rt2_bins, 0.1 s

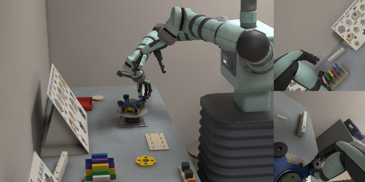R 388 -277 115, 0 0 -100, -71 -71 0, 20, tips 13 23 104, 19 56 105, 4 55 105. L 437 239 404, 0 0 -100, -100 0 0, 81, tips 13 10 103, 18 -89 104, 3 -90 105. Base. Camera 643 1691 859, -11 -93 -34, -99 11 0

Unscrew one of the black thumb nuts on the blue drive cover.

0 128 128 128 128 128 123 235 127 121 130 128 133 129 128 130 128 128 128 128 128 128 128 0 128 128 128 128 128 128 128 128 128 128 128 128
